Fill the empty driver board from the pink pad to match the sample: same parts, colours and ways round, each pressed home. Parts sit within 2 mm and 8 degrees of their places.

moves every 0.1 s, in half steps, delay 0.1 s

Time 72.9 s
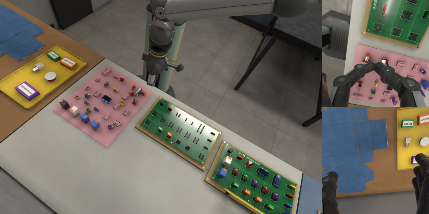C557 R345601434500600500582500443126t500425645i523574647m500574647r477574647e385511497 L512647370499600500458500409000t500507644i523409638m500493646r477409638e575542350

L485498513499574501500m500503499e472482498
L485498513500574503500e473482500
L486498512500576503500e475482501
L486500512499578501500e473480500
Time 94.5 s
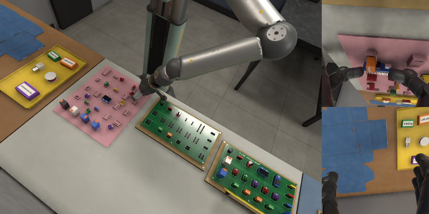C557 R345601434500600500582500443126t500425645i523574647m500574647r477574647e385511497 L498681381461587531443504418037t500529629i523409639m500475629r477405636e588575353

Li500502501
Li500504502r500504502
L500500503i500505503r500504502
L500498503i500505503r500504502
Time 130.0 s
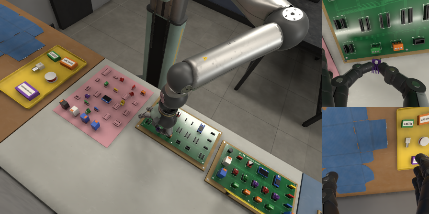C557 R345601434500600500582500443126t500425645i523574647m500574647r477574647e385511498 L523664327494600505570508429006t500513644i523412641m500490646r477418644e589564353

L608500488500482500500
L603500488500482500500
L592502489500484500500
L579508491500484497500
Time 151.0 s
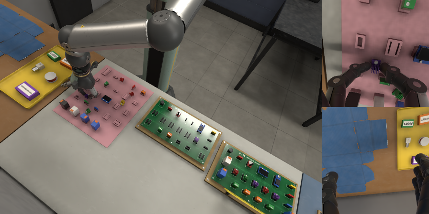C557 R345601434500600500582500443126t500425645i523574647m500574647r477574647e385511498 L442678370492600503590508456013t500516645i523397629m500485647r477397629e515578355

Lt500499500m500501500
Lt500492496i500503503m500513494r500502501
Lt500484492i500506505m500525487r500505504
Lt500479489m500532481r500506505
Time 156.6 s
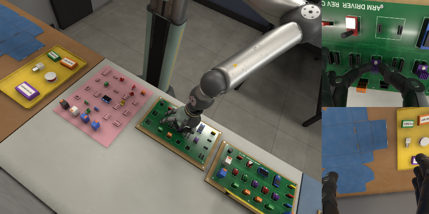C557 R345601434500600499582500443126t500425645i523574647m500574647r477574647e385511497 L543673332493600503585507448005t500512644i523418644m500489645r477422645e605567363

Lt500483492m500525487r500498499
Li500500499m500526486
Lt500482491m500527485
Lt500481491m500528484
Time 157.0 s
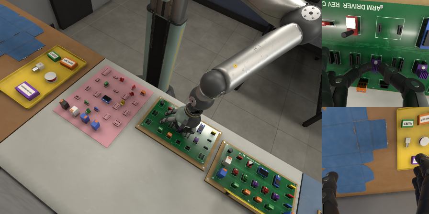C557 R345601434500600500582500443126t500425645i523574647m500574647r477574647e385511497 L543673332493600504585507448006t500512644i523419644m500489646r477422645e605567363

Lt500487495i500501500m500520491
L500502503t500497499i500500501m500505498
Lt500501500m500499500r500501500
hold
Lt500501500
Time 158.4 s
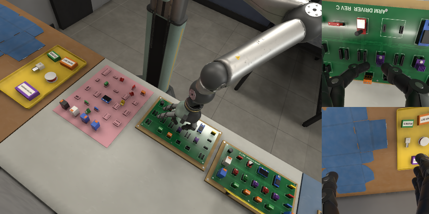C557 R346601434500600500582500443126t500425645i523574647m500574647r477574647e385511497 L541666335493600503585508448018t500519644i523410639m500483646r477410639e606565363

L426492566505498507500r500491493
L417498576506496511500m500499501e465502476
L410498583506496514500t500501501i500498498r500497497
L409498585506496514500i500499499r500499499
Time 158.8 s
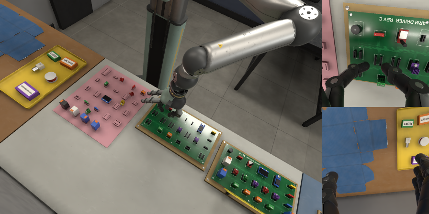C557 R345601434500600500582500443126t500425645i523574647m500574647r477574647e385511497 L527665346490599505586511449019t500519644i523399630m500483646r477399631e600566359

L409498585509496514500
L413500580509496514500
L420500573508496515500e449514478
L431504564508496515500
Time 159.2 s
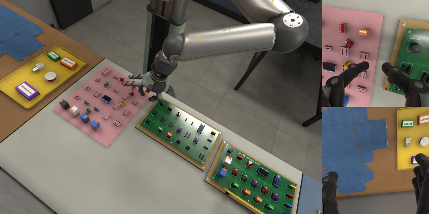C557 R345601434500600500582500443126t500425645i523574647m500574647r477574647e385511497 L505665366479597511585523454021t500520645i523398629m500482647r477397629e589569354

L444510552508496515500
L463520537506496511500
L481526521506498508500
L492524509
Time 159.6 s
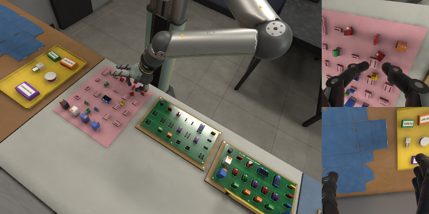C557 R345601434500600500582500443126t500425645i523574647m500574647r477574647e385511497 L492667378470594515584534458021t500520645i523398629m500482647r477397629e582573351

L500516503500500503500
L503506500
hold
L501500501
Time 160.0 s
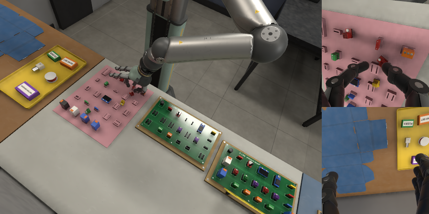C557 R345601434500600500582500443126t500425645i523574647m500574647r477574647e385511497 L491671379468593516583536458021t500520645i523398629m500482647r477397629e582576351

hold
hold
L503508494500520500500
L504520487500540500500
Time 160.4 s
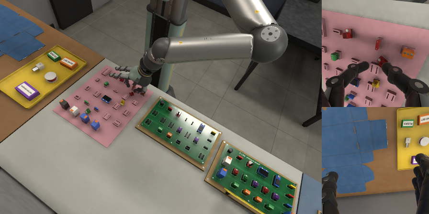C557 R345601434500600500582500443126t500425645i523574647m500574647r477574647e385511497 L491671379467593516583536458021t500520645i523398629m500482647r477397629e582576351

L502524489500542500500
L501524496500534500500e471498490
L503520500500520500500e478502494
L503512500
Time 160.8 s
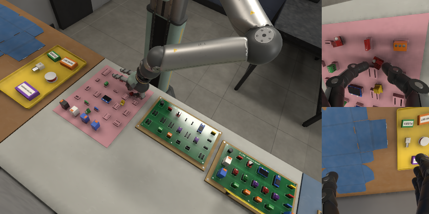C557 R345601434500600500582500443126t500425645i523574647m500574647r477574647e385511497 L491676377473593524569536437021t500520645i523398629m500482647r477397629e577576350

L501506501
L501502501
Lt500501500
hold
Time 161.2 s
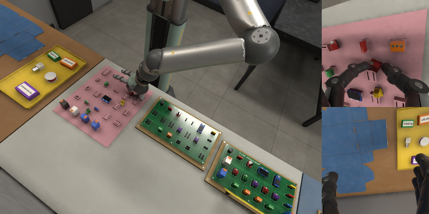C557 R345601434500600500582500443126t500425645i523574647m500574647r477574647e385511498 L491678377474593525567536435020t500519645i523398629m500482647r477397629e576577350

Lt500498500m500503500
Lt500495500m500506500
hold
Lt500495500m500506499
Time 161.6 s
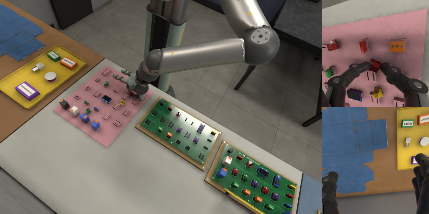C557 R345601434500600500582500443126t500425645i523574647m500574647r477574647e385511497 L491678377474593525567536435016t500518645i523398629m500484647r477397629e576577350

Lt500497499m500507497
Lt500496498i500503503m500510496r500503503
L501498501t500494498i500505504m500511496r500505504
L501494501t500493497i500506505r500506505
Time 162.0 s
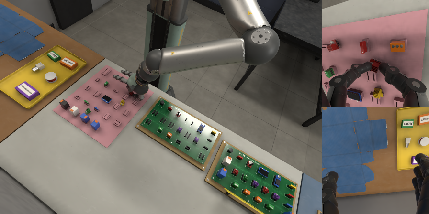C557 R345601434500600500582500443126t500425645i523574647m500574647r477574647e385511497 L491678377474593525567536435010t500515645i523398630m500487646r477398630e576577350

L501486501t500493497m500511496
L503476500t500492497i500506505m500512496r500506505
L507466495500502500500t500491497i500506505m500513495r500506505
L518458486500512500500t500490496i500507505m500514494r500507505
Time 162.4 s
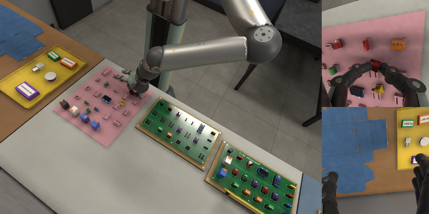C557 R345601434500600500582500443126t500425645i523574647m500574647r477574647e385511497 L491675377474593525567536435008t500514644i523405635m500488646r477404635e577576350

L529454477500524500500i500504503
L546458461500536500500
L561466445500546500500t500488495i500503502m500518492r500504503
L578478433500552500500t500487495i500501501m500519491r500505503e519466503
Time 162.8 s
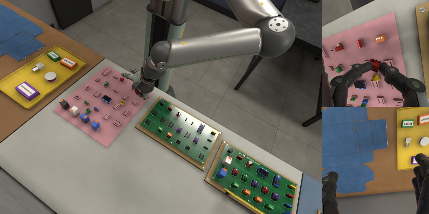C557 R345601434500600500582500443126t500425645i523574647m500574647r477574647e385511497 L497666371478593529555536425008t500514644i523409639m500489647r477411639e582570351

L586488427501552499500t500487494m500521490r500504502
L591494421501550499500t500486494i500499499m500522489r500499499
L591498421499550499500t500485493i500499499m500523488r500499499
L591500424499550499500i500498498m500524487r500501500
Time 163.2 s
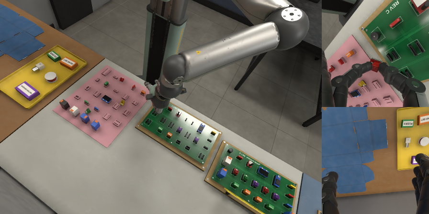C557 R345601434500600500582500443126t500425645i523574647m500574647r477574647e385511497 L518663353492593536519537409007t500513644i523412640m500488647r477414641e587564352

L590500425499550499500t500484493m500526487e485484492
L587500425499552499500t500483492m500527485r500503501e477480490
L580502430499552499500m500528485r500503501
L572506439500552497500t500482491i500496497m500529483r500503502
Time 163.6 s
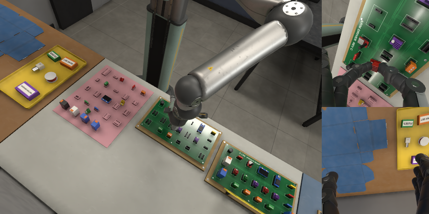C557 R345600434500600500582500443126t500425645i523574647m500574647r477574647e384511498 L535663339503593536488536408007t500513644i523414642m500488647r477416642e585561351

L560508449500550497500
L544518464499540499500t500481491i500496498m500531482r500503501
L529522477499530499500m500532481r500503501
L517522491499518499500
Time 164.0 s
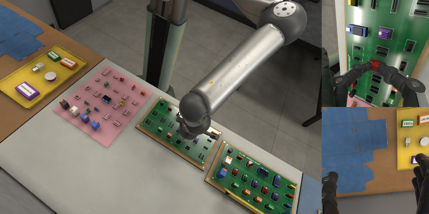C557 R345601434500600500582500443126t500425645i523574647m500574647r477574647e385511498 L549666327517593532455536419007t500513644i523413641m500488647r477420644e580560350

L504516498
L500510503i500501501r500501501
L500502503
hold
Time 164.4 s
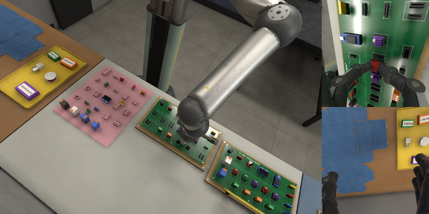C557 R345601434500600500582500443126t500425645i523574647m500574647r477574647e385511498 L550669326519593531451536421007t500513644i523411640m500488647r477421645e578562349

hold
L501500501
L503502503503498497500
L503506503
L500510503501498499500
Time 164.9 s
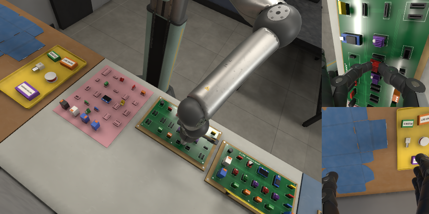C557 R345601434500600500582500443126t500425645i523574647m500574647r477574647e385511498 L550669326519593532451537421007t500513644i523412641m500488647r477422645e578562349

L501510501
L503510503
L502512504
L502516504
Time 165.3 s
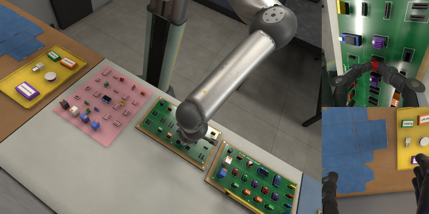C557 R345601434500600500582500443126t500425645i523574647m500574647r477574647e385511497 L550671326520592533453538421006t500512644i523412641m500488647r477422645e576563348

L504520504
L504522504
L506522505
L501500501500500500500
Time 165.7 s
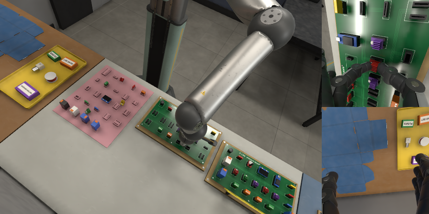C557 R345601434500600500582500443126t500425645i523574647m500574647r477574647e384511497 L550672326520592533453538421006t500511643i523412641m500487647r477422645e576564348

L503498503
hold
hold
hold
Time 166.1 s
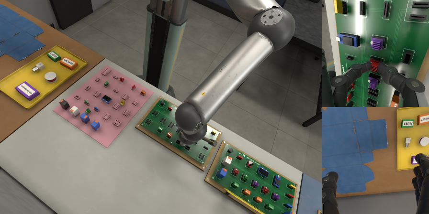C557 R345601434500600500582500443126t500425645i523574647m500574647r477574647e385511497 L550672326520592533453538421006t500512643i523412641m500488647r477422645e576564348

hold
L502502504500502500500t500483492i500499499m500530484
Lt500492497m500514494
Lt500501500i500499500m500500501
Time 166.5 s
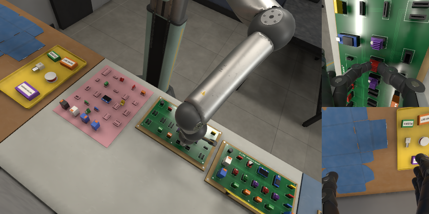C557 R345601434500600500582500443126t500425645i523574647m500574647r477574647e385511498 L550672326520592533453538421006t500512643i523412641m500488647r477422645e576564348

L502500504m500499500
Lt500501500i500501501
L503498503m500499500
L503492503t500501500m500498500
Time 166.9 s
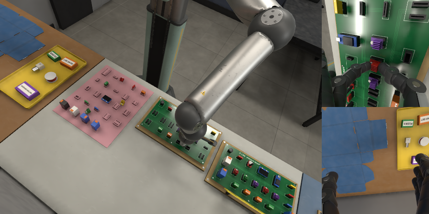C557 R345601434500600500582500443126t500425645i523574647m500574647r477574647e385511498 L550672326520592533452538421010t500514644i523412641m500486647r477422645e576564348

L502484504t500504500m500496500
L500472506
L496464507t500503499
L480464522e499472499
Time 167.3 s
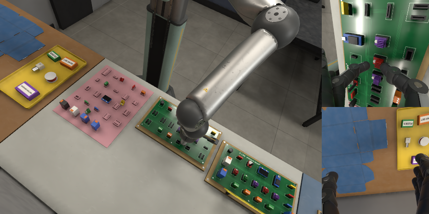C557 R345601434500600500582500443126t500425645i523574647m500574647r477574647e385511498 L551668326520592533452538421017t500517644i523412641m500483647r477422645e578562349

L464470543t500501500i500494496r500489494e496472499
L449480562496500502500t500501501i500491493r500485491e503484503
L437488575493500505500t500501501i500493495r500481488
L423494590490500508500t500501501i500490492r500486490
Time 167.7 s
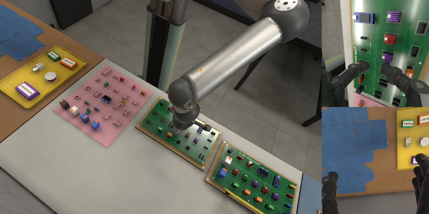C557 R345601434500600500582500443126t500425645i523574647m500574647r477574647e385511498 L543663334520593531452537420019t500519644i523409639m500482647r477414641e579557349

L418496598489500509500i500490492r500490493
L415498601488500510500i500493494r500494495
L415498601486500509500i500496496e460500488
L418498598486500509500r500499499
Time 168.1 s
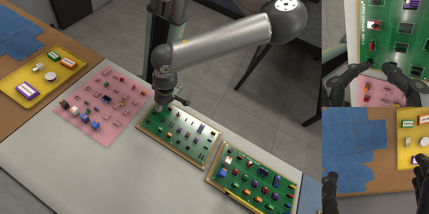C557 R345601434500600500582500443126t500425645i523574647m500574647r477574647e385511497 L523663357514597522450526417020t500520645i523399631m500482647r477399630e579558349

L423500593488500510500r500497497
L433508582488500510500
L446516567488502510500
L465526547489502509500
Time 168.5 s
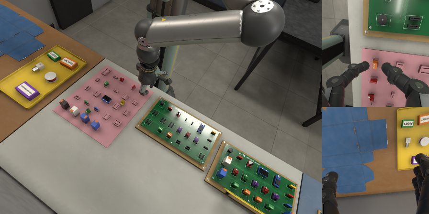C557 R345601434500600500582500443126t500425645i523574647m500574647r477574647e385511497 L507664376508599511448514416020t500520645i523398629m500482647r477400632e566560346

L481534526493500507500
L493530510r500497498
L500520503499500501500
L504508501
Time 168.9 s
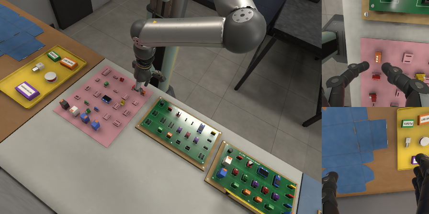C557 R345601434500600500582500443126t500425645i523574647m500574647r477574647e385511497 L503670380504600507447508415020t500520645i523398629m500482647r477400631e558565345

L503502500
hold
hold
L501508499
L501518496500502500500
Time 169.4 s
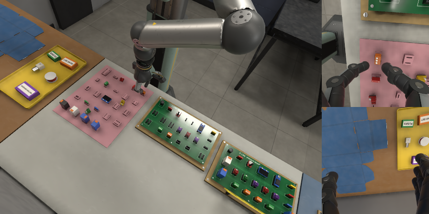C557 R345601434500600500582500443126t500425645i523574647m500574647r477574647e385511498 L503672380504600506447508415020t500520645i523398629m500482647r477398629e558566345

L501522499
L503522500
L503516500
L503512500
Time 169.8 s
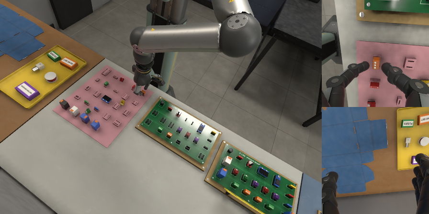C557 R345601434500600500582500443126t500425645i523574647m500574647r477574647e385511497 L503675380504600507446508416020t500520645i523398629m500482647r477398629e557569345

L501506501
hold
hold
hold
Lt500497500m500504499
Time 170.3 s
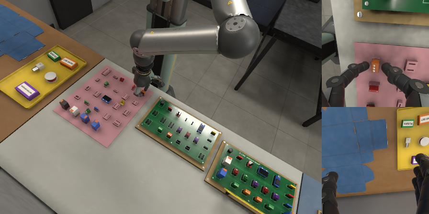C557 R345601434500600500582500443126t500425645i523574647m500574647r477574647e385511497 L503678380504600506446508416020t500520645i523398629m500482647r477398629e557570346

Lt500496500m500506499
Lt500496500m500506500
Lt500496500m500505500
Lt500496500m500504500
Lt500496500m500502500
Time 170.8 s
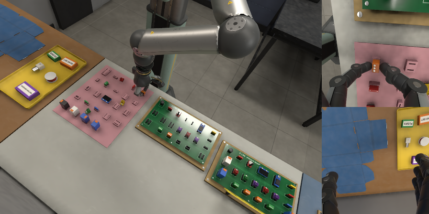C557 R345601434500600500582500443126t500425645i523574647m500574647r477574647e385511497 L503678380504600506446508416012t500516645i523398629m500487647r477398629e557570346

Lt500496498i500500501m500507497r500501501
Lt500489495i500504503m500520491r500505504
Lt500482490i500506505m500530482r500506505
Lt500480490i500506505m500531481r500506505
L501498501t500480490i500506505m500531482r500506505
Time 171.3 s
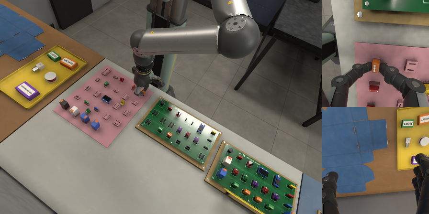C557 R345601434500600500582500443126t500425645i523574647m500574647r477574647e385511497 L503678380504600506446508416006t500514644i523401632m500490646r477401632e557570345

L501492501i500506505r500506505
L501486501i500507505r500507505
L503480500i500507504r500507504
L505472494500488500500i500507504r500505503
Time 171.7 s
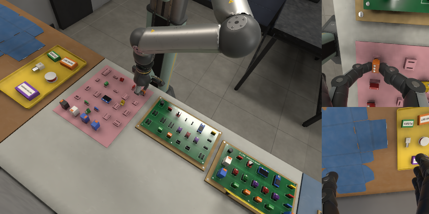C557 R345601434500600500582500443126t500425645i523574647m500574647r477574647e385511497 L503676380504600506446508416006t500513644i523407637m500490646r477408638e557569345

L508464488500468500500i500507504r500506503
L516462479500446500500i500507504r500507504
L528464463500424500500i500507504
L534470448500412500500i500506503r500506503
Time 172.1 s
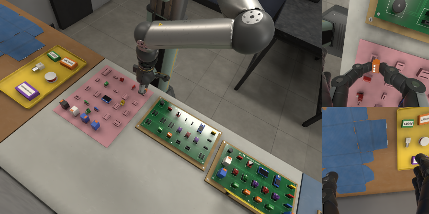C557 R345601434500600500582500443126t500425645i523574647m500574647r477574647e385511497 L505668376502600507474508404006t500513644i523417643m500490646r477416643e564566346

L541478437500408500500
L545486433500410500500e579492523
L548494430499408499500e575492525
L546498429499408499500e563498526
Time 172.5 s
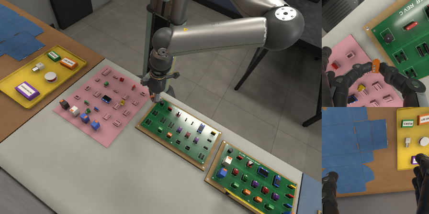C557 R345601434500600500582500443126t500425645i523574647m500574647r477574647e385511497 L514664362496600507541508409006t500513644i523421645m500490646r477421645e582564350

L546500429500408500500e553502525
L548498430500410500500e546500523
L548498430499408499500e538502521
L545498430497408500500e532502518
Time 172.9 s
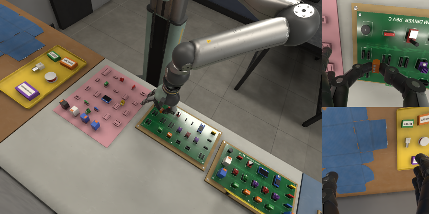C557 R345601434500600500582500443126t500425645i523574647m500574647r477574647e384511497 L524664346493600503590508457006t500513644i523421645m500490646r477421645e595563356

L545500433499410501500e526500516
L545500433499410501500
L542500436500410500500
L540502442500408500500
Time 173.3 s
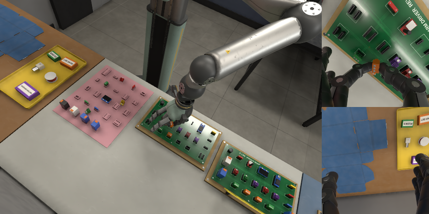C557 R345601434500600500582500443126t500425645i523574647m500574647r477574647e384511497 L533664333492600498598508515006t500513644i523421645m500490646r477421645e601564360

L532504450499410499500
L524508462497420500500
L517514475497436500500
L511514485499456501500
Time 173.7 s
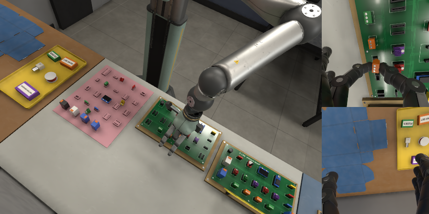C557 R345601434500600500582500443126t500425645i523574647m500574647r477574647e385511497 L540666320495600493564508577006t500513644i523421645m500490646r477421645e602565361

L503512497
L500508503
hold
L501500501500500500500
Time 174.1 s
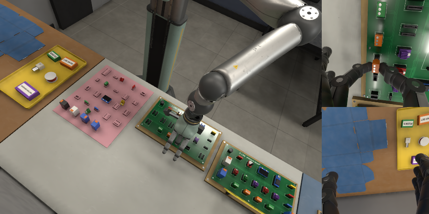C557 R345601434500600500582500443126t500425645i523574647m500574647r477574647e385511497 L541669319495600493553509585006t500513644i523421645m500490646r477421645e602566360

L501498501
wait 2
L501502501497500500500
L503506500
L501508501
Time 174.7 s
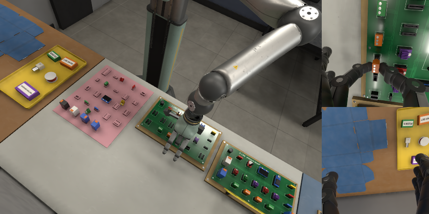C557 R345601434500600500582500443126t500425645i523574647m500574647r477574647e385511497 L541669319495600492552510585006t500513644i523421645m500490646r477421645e602566360

L501508501
L501510501e496496496
L500510503
L501512501
